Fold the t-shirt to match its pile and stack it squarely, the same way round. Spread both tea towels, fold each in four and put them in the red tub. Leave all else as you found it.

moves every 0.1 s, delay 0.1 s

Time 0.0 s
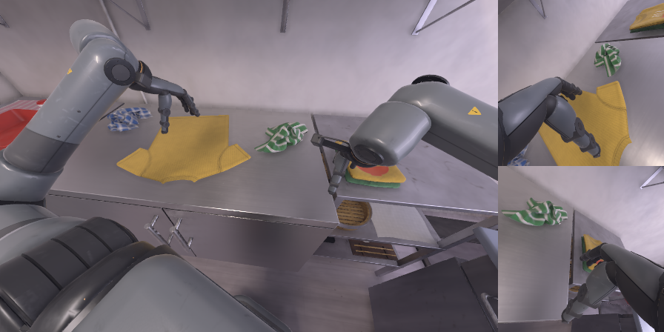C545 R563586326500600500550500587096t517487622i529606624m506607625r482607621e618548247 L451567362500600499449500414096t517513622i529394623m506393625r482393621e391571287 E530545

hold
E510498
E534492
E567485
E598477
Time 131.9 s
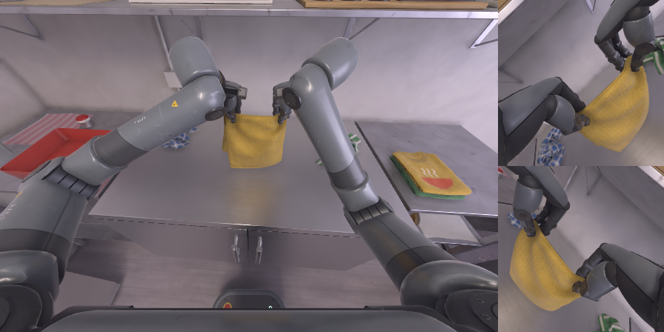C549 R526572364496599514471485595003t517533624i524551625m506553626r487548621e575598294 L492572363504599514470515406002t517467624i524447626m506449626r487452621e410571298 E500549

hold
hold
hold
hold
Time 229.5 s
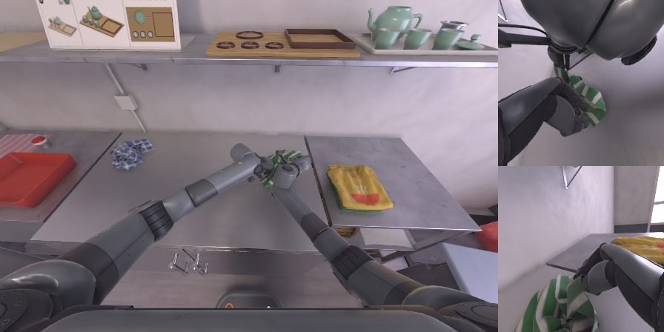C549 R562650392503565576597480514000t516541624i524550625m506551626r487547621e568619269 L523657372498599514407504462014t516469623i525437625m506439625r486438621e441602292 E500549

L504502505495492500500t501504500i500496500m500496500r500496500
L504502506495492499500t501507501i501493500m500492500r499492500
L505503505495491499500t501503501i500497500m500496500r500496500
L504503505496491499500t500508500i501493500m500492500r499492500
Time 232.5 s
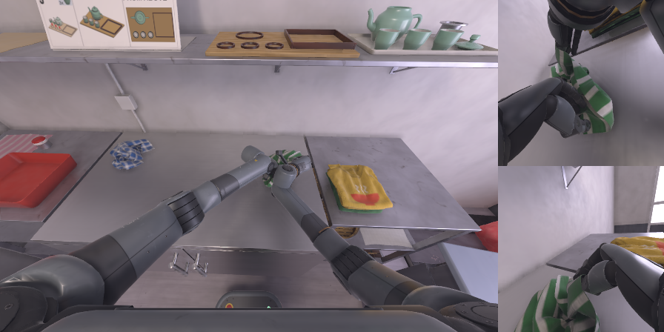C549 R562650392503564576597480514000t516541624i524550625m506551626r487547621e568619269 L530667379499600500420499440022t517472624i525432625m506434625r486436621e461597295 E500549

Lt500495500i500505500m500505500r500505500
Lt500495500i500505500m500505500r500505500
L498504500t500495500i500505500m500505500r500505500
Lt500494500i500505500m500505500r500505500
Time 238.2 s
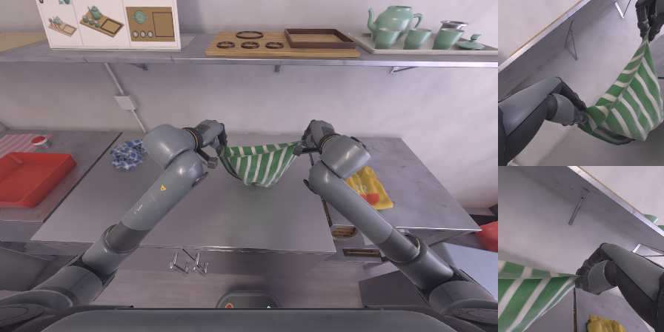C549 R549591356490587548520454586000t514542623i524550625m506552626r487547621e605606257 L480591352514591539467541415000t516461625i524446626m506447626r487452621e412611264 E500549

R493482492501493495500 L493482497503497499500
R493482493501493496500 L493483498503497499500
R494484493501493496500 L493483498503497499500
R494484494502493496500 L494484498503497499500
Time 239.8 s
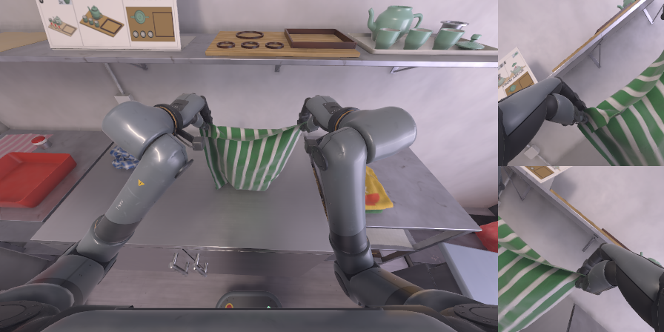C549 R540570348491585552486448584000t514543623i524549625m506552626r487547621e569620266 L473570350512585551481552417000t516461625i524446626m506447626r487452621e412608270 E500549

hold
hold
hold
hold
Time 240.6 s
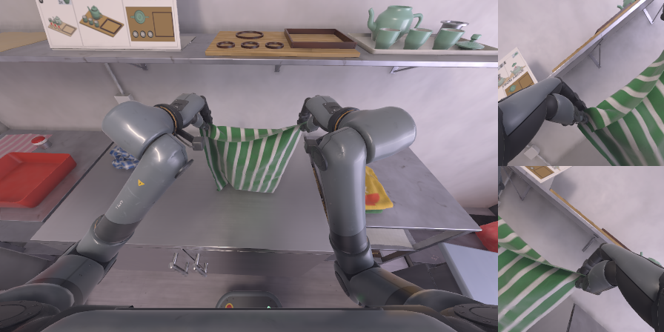C549 R540570348491585552486448584000t514543623i524549625m506552626r487547621e569620266 L473570350512585551481552417000t516461625i524446626m506447626r487452621e412608270 E500549

hold
hold
hold
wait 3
R502501500500502499500 L499501501500498500500
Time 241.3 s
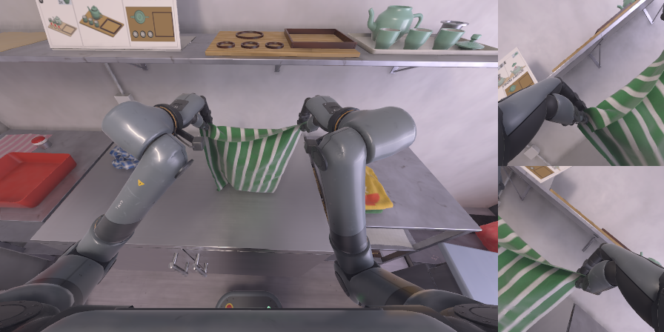C549 R540570348491585552486448584000t514543623i524549625m506552626r487547621e569620266 L473570350512585551481552417000t516461625i524446626m506447626r487452621e412608270 E500549

R503503501500503499500 L497503501500497500500
R504504502500504500500 L496504502500496500500
R505504502500505500500 L495504502500495500500
R505504502500505500500 L495504502500495500500
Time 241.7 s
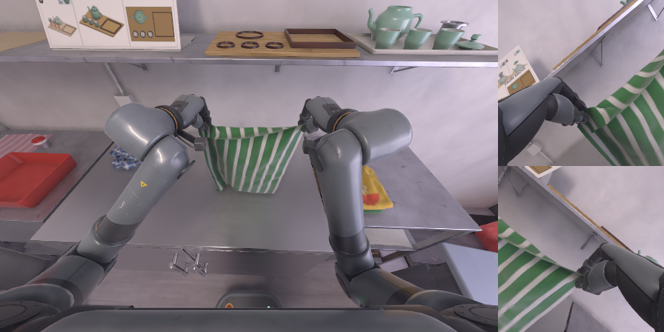C549 R542571348494585552489448585000t514543623i524549625m506552626r487547621e569620265 L472571350510585551484552416000t516461625i524446626m506447626r487452621e412608270 E500549

R504503502500504500500 L496504502500496501500
hold
R501501500 L499500501501499500500
hold
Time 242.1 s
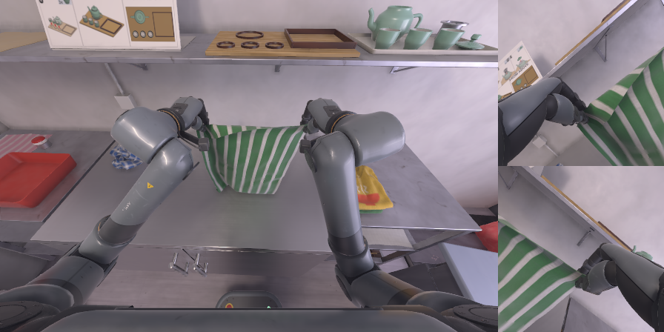C549 R543572349496585552494448585000t514543623i524550625m506552626r487547621e569620264 L470572351507585552488552415000t516461625i524446626m506447626r487452621e412608269 E500549

L500500499500500500500
hold
hold
B493500500
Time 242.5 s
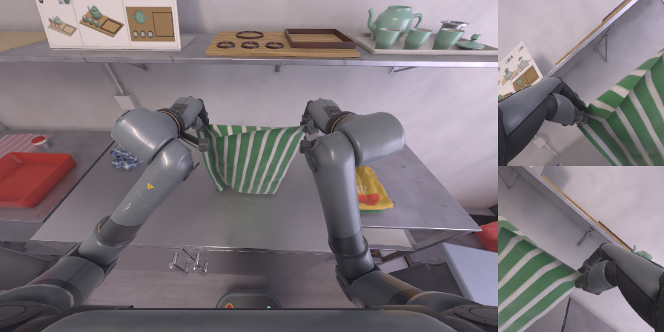C549 R543572349496585552494448585000t514543623i524550625m506552626r487547621e569621264 L470572351507585552489552416000t516461625i524446626m506447626r487452621e412609269 E500549

B482500500
B469500500
B458500500
B448500499
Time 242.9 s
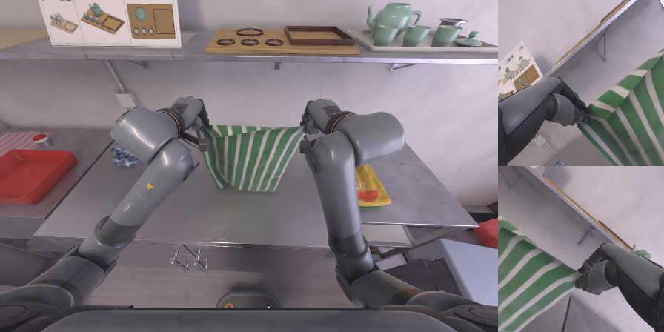C549 R543573349497586551494448585000t514543623i524550625m506552626r487547621e569620262 L470573351507586551489552415000t516461625i524446626m506447626r487452621e412608267 E500549

B442500499
B438500499
L500500501 B437500500
B439500500
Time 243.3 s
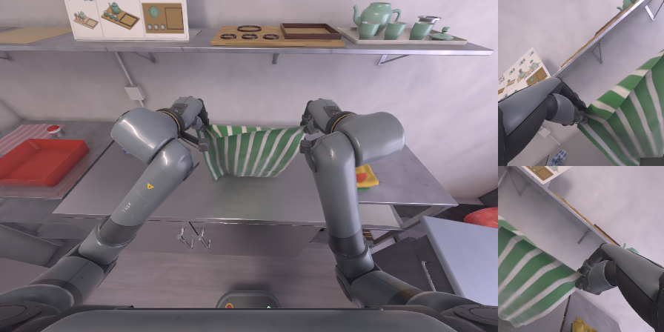C549 R543572349497585552494448585000t514543623i524550625m506552626r487547621e569621264 L470572351507585552489552416000t516461625i524446626m506447626r487452621e412609269 E500549

B442500500
B449500500
B458500500
B469500500
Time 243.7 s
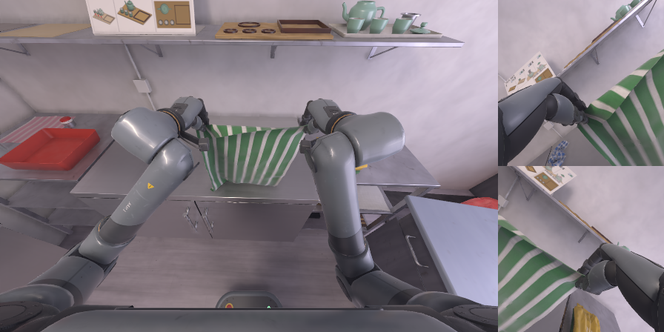C548 R543572349497585552494448585000t514543623i524550625m506552626r487547621e569621263 L470572352507585552489553416000t516461625i524446626m506447626r487452621e412609268 E500549

B482500499
hold
hold
hold
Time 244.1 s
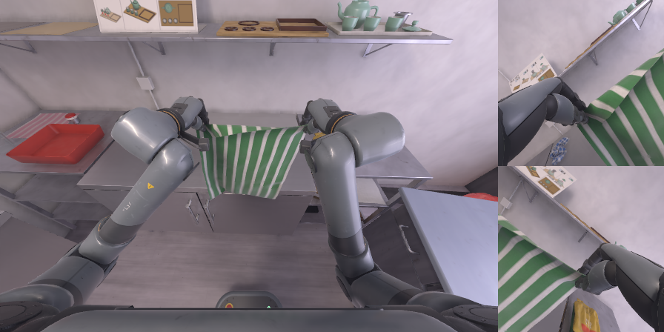C548 R543572349497585552494447585000t514543623i524550625m506552626r487547621e569621265 L470572352507585552489553416000t516461625i524446626m506447626r487452621e412609270 E500549

R500500501
hold
hold
hold
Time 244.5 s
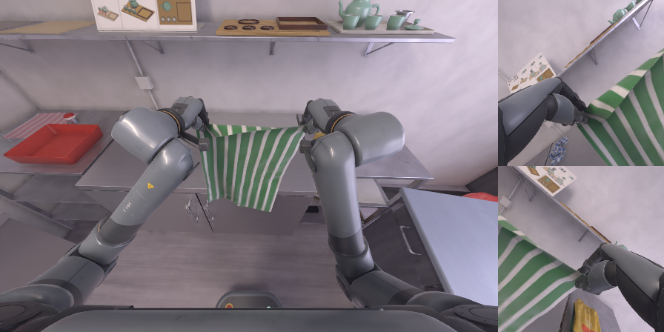C549 R543572349497585552494448585000t514543623i524550625m506552626r487547621e569620264 L470572351507585552489552416000t516461625i524446626m506447626r487452621e412609269 E500549

hold
hold
hold
R500500499 L500500499
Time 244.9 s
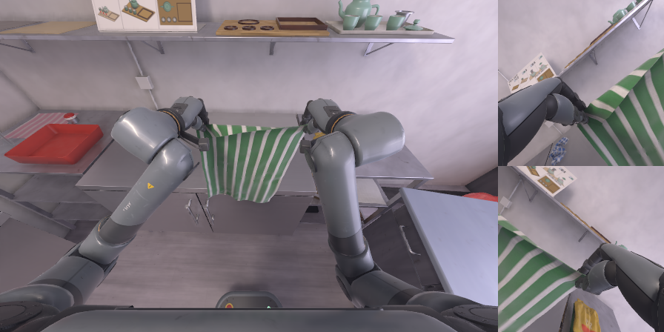C549 R543572349497585552494448585000t514543623i524550625m506552626r487547621e569620264 L470572351507585552489552416000t516461625i524446626m506447626r487452621e412609269 E500549

R500504499e500504500 L500503499e500504500
R500510500e500511500 L500510500e500511500
R500517500e500517500 L500518500e500517500
R500523500e501521497 L500524500e499521497
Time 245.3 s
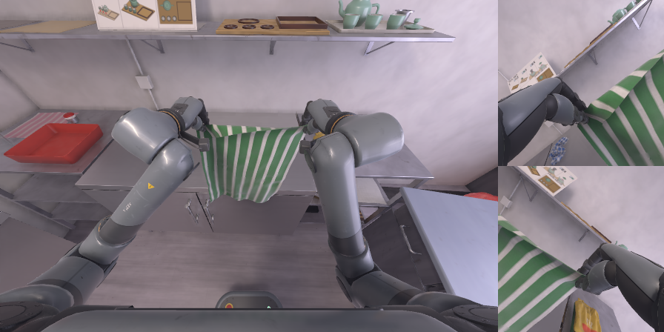C549 R543572349497585552494448585000t514543623i524550625m506552626r487547621e569621264 L470572352507585552489553416000t516461625i524446626m506447626r487452621e412609269 E500549

R500526500e501523494 L500526500e499523495
R500523500e500522496 L500523500e500522498
R500520499e500520500 L500519499e500520500
R501519500e500520501 L500519500e500520501
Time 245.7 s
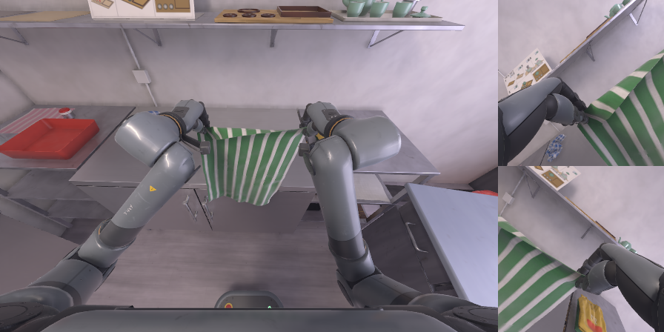C549 R543574349496585552494448585000t514543623i524550625m506552626r487547621e570621262 L470574352507585552489552416000t516461625i524446626m506447626r487452621e412609268 E500549

R501519500e500520501 L499519500e500520501
R500519500e500520502 L500519500e500520501
R500520500e500520501 L500519500e500520501
R500521500e500521500 L500521500e500521500
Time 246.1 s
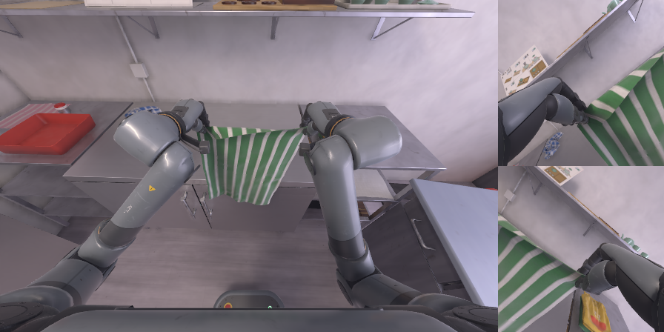C549 R543574349496585552494448585000t514543623i524550625m506552626r487547621e570621262 L470574351507585552489552416000t516461625i524446626m506447626r487452621e412609268 E500549

R500521500e500521500 L500521500e500521500
R500519500e500520502 L500519500e500520501
R500514500e499518507 L500514500e501518505
R500507499e499511507 L500507499e501512505
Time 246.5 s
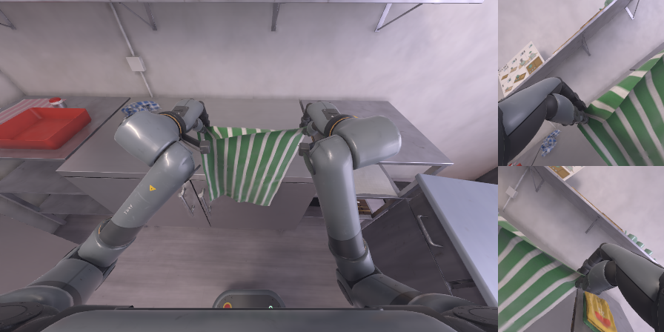C549 R543574349497585552494448585000t514543623i524550625m506552626r487547621e570621263 L470574352507585552489552416000t516461625i524446626m506447626r487452621e412609268 E500549

hold
hold
hold
L500501500
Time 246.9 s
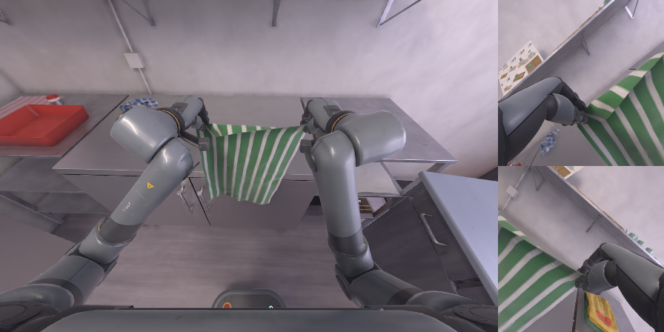C549 R543572349497585552494448585000t514543623i524550625m506552626r487547621e569620264 L470572351507585552489553416000t516461625i524446626m506447626r487452621e412608269 E500549

hold
hold
hold
hold
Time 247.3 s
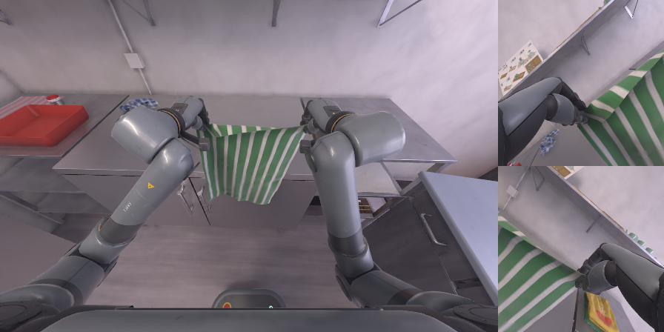C549 R543572349497585552494448585000t514543623i524550625m506552626r487547621e569620264 L470572351507585552489552416000t516461625i524446626m506447626r487452621e412608269 E500549

hold
hold
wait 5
Re517496501
Re533492502
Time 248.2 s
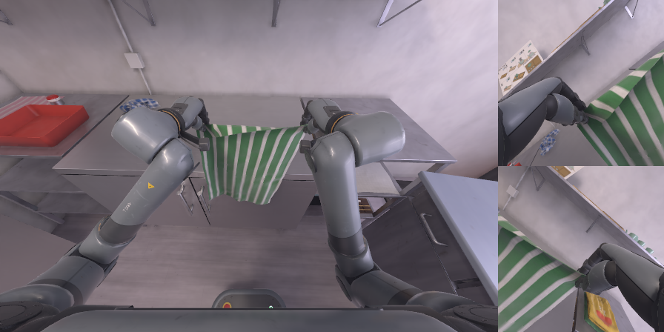C549 R543572349497585552494448585000t514543623i524550625m506552626r487547621e569620264 L470572351507585552489552416000t516461625i524446626m506447626r487452621e412609269 E500549

R501500500e537489502
Re536487502
Re531487501
R500500500e520491500
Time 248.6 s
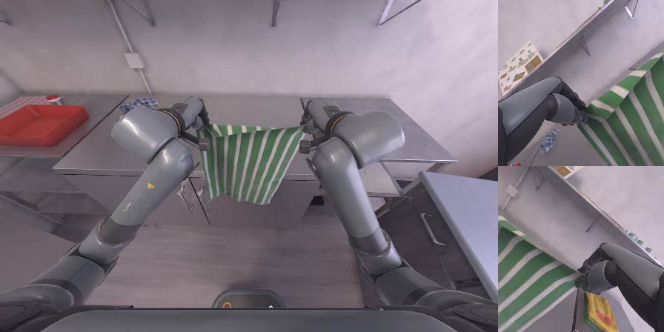C549 R543572349497585552494448585000t514543623i524550625m506552626r487547621e584616265 L470572351507585552489552416000t516461625i524446626m506447626r487452621e412609269 E500549

Re508496500
hold
hold
hold
B504500500
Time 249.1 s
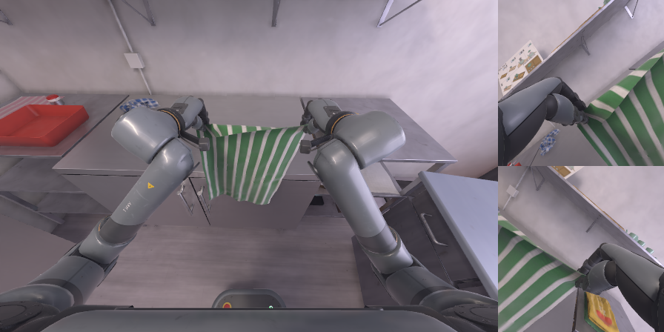C549 R543572349496585552494448585000t514543623i524550625m506552626r487547621e589613265 L470572351507585552489552416000t516461625i524446626m506447626r487452621e412609269 E500549

B513500500
B525500500
B537500501
B547500501
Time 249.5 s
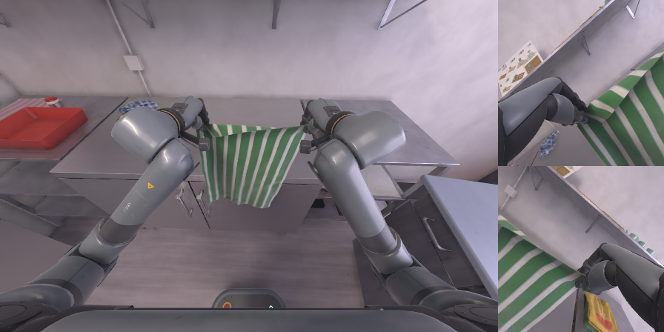C548 R543572349496585553494447585000t514543623i524550625m506552626r487547621e589614265 L470571352507585552489553416000t516461625i524446626m506447626r487452621e412609269 E500549

B556500501
B561500501
B563500501
B562500501
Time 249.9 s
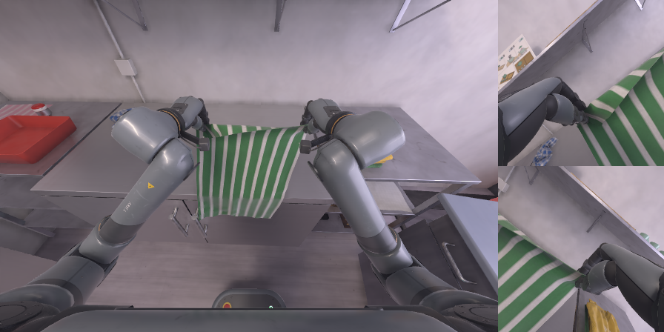C549 R543572349496585552494448585000t514543623i524550625m506552626r487547621e589614266 L470572352507585552489553416000t516461625i524446626m506447626r487452621e412609270 E500549

B560500501
B554500501
B546500501
B536500500
